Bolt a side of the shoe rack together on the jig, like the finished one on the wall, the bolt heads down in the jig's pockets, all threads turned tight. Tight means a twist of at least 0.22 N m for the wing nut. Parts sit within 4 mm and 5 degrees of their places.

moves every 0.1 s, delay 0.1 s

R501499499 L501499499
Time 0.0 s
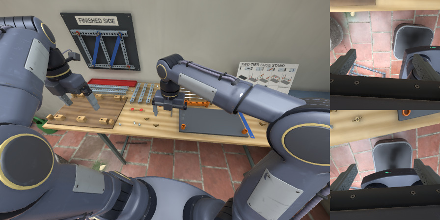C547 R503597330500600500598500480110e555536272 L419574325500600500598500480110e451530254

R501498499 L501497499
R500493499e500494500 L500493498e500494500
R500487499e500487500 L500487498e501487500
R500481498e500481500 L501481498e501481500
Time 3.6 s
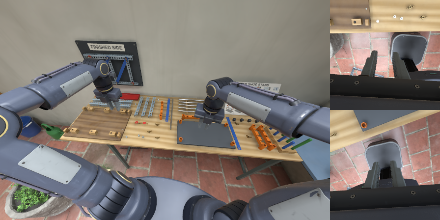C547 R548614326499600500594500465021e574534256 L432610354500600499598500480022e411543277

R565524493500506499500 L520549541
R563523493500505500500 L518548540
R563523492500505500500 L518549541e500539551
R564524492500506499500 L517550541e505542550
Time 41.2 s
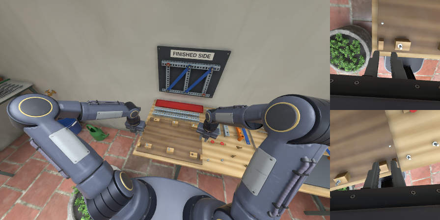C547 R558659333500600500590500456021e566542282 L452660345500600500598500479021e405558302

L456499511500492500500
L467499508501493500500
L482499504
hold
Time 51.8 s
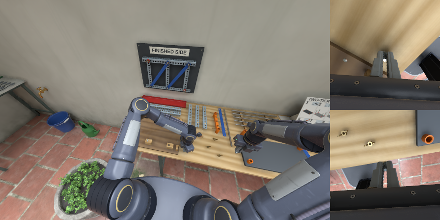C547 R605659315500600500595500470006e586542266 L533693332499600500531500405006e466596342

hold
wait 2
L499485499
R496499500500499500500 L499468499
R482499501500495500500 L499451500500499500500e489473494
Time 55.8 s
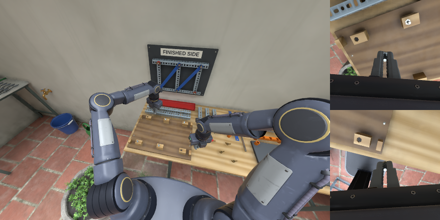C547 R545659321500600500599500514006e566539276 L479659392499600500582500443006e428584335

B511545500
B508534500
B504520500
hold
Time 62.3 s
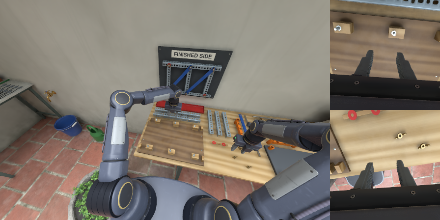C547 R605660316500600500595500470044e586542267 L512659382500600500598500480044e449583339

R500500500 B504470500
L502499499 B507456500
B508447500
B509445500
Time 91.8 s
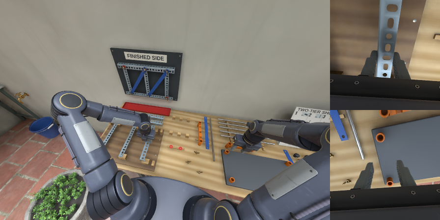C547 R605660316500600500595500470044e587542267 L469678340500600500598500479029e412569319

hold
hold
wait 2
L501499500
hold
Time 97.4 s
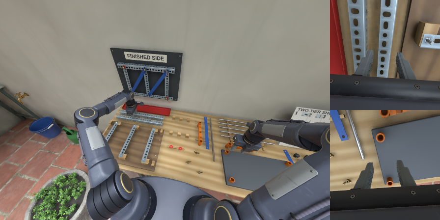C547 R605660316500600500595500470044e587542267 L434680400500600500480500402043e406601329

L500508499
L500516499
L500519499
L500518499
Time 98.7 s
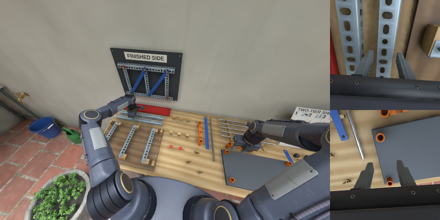C547 R605660316500600500595500470044e587542267 L434690400500600500480500402043e407606331

hold
L500499499500500500470
hold
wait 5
L500484499
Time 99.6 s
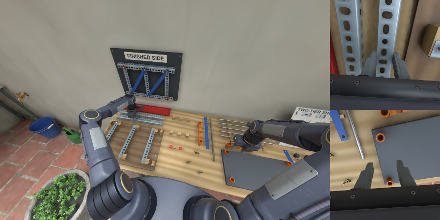C547 R605660316500600500595500470044e587542267 L434691400500600500480500402029e407606331

L500468498e497484495
L499454491e491475489
L497452479e485469482
L493463460e475465470
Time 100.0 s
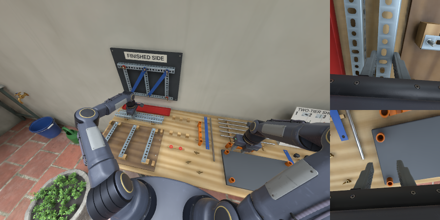C547 R605660316500600500595500470044e587542266 L433680399500600500480500402029e405600328

L488479444e469466460
L486491435e470470456
L487497433e474472454
L488499434e480473454
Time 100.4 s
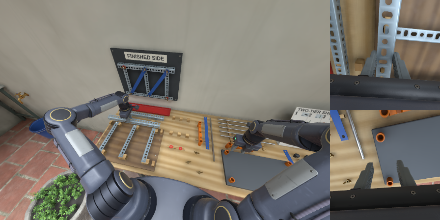C547 R605660316500600500595500470044e587542267 L429669378499600500480500402029e394585313

L487499433e485472452
L487499434e490472452
L487500433e495470451
L488500434e501470451
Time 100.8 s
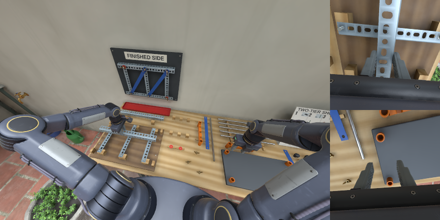C547 R605660316500600500595500470044e587542267 L424669354499600500480500402029e387572292

L489501438e506473454
L490508448
L493515463
L496519480
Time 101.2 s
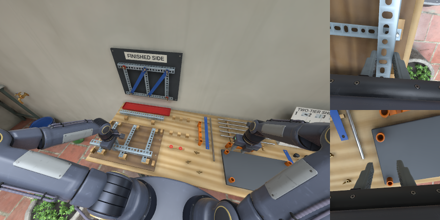C547 R605660316500600500595500470044e587542268 L418671325500600500480500402029e388561274

L499518493
L500511499
hold
hold
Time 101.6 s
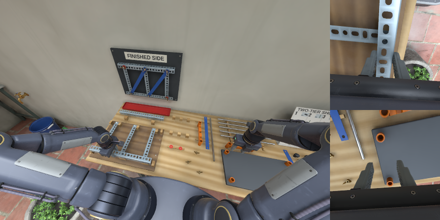C547 R605660316500600500595500470044e587542267 L417678320500600500480500402029e386564274

hold
L501502499
L501506499
L500508499
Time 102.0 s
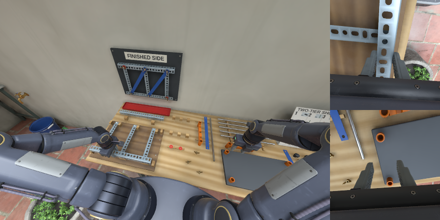C547 R605660316500600500595500470044e587542267 L417679320500600500480500402029e386565275

L500507500
L500505500
L500504499
L500504499
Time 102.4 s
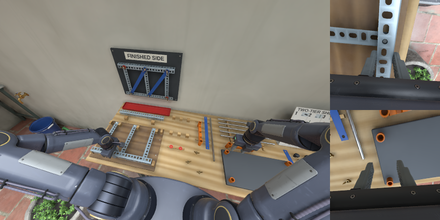C547 R605660316500600500595500470044e587542267 L417682320500600500480500402029e384568277

L501505499
L501505499
L500505499e495508501
L500505499
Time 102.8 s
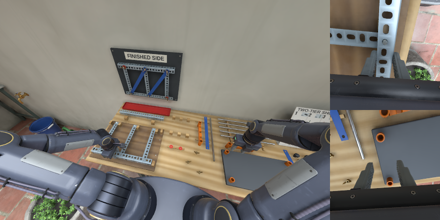C547 R605660316500600500595500470044e587542267 L417685320500600500480500402029e383570278

L500505499
L501502499
hold
hold
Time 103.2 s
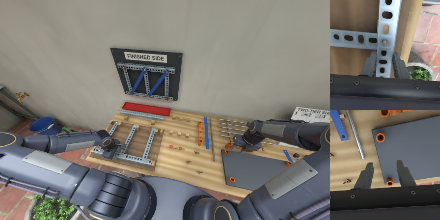C547 R605660316500600500595500470044e587542267 L417687320500600500480500402029e382573279

hold
L500500499500500500514
hold
hold
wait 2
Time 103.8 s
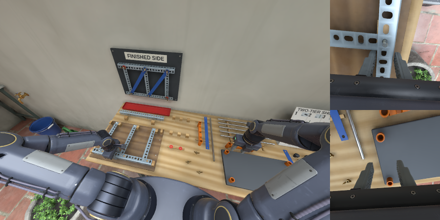C547 R605660316500600500595500470044e587542267 L417687320500600500480500402042e382573279

hold
L500490499
L501474499
L504463509
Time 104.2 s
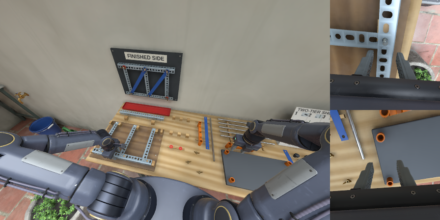C547 R605660316500600500595500470044e587542267 L417685320500600500480500402043e382571278

L510460526e514482501
L517469545e505501521
L522485555e499519540
L524496561e500528552
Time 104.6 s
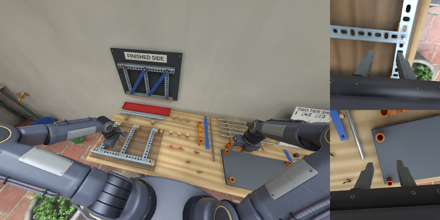C547 R605660316500600500595500470044e587542268 L422670334499600500480500402043e387564280

L525500563e505530554
L525499563e511529553
L524499562e516529550
L524499563e522528549
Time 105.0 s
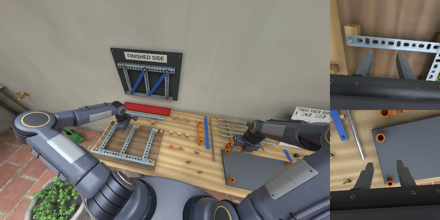C547 R605660316500600500595500470044e587542267 L433670361500600499480499402043e390577302

L524499563e528529548
L524499563
L524500563
L523502562
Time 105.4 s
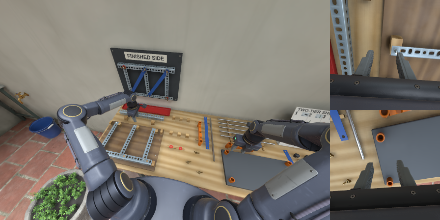C547 R605660316500600500595500470044e587542267 L443670388500600499480499402043e401589322

L522506559
L517514547e547532529
L509524527e529530516
L501524510
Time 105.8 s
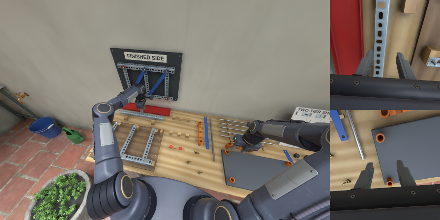C547 R605660316500600500595500470044e586542267 L452673409500600499480499402043e422601338

L498513502
hold
hold
hold
hold
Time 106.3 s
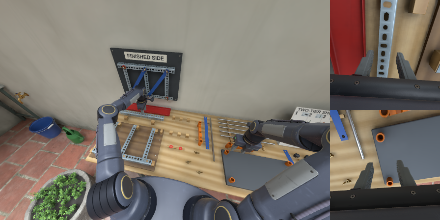C547 R605660316500600500595500470044e587542267 L452680412500600500480500402043e425606339

hold
L499499499
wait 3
L500508499
L500516499
L500520499
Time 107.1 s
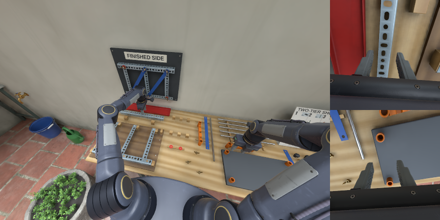C547 R605660316500600500595500470044e587542267 L452680412500600500480500402043e425607340

L500518499501500499500
L500514499
L500509499
L500504499
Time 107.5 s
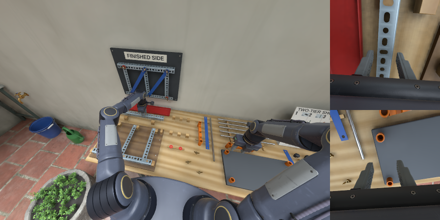C547 R605660316500600500595500470044e587542267 L452689412501600500480500402043e425611340

hold
hold
L500499499500500500460
L500500499500500500460
L500500499500500500460
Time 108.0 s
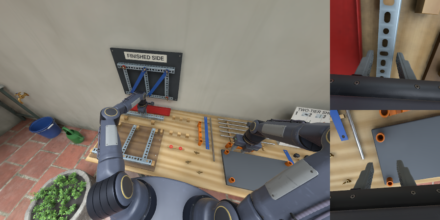C547 R605660316500600500595500470044e587542267 L452690412500600500480500402043e426611340

hold
hold
L500499498500500500467
hold
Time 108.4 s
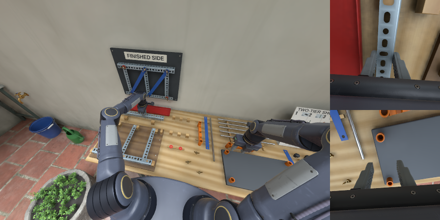C547 R605660316500600500595500470044e587542267 L452690412500600500480500402029e426612340

L500499499
hold
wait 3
L500484499
L499468498
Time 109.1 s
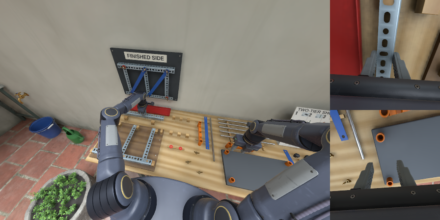C547 R605660316500600500595500470044e587542267 L452690412500600500480500402029e426612340

L495453493e488474493
L490449485e479470487
L478459470e464468478
L470475457500497500500
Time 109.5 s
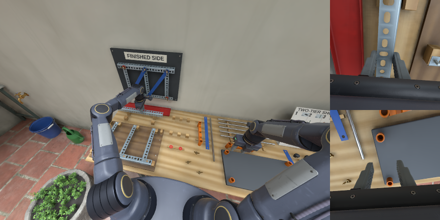C547 R605660316500600500595500470044e587542266 L449672407501600501480501402029e420601337

L474489463500487500500
L485496476499475500500
L492499487499468500500
L494500491500464500500e495494494
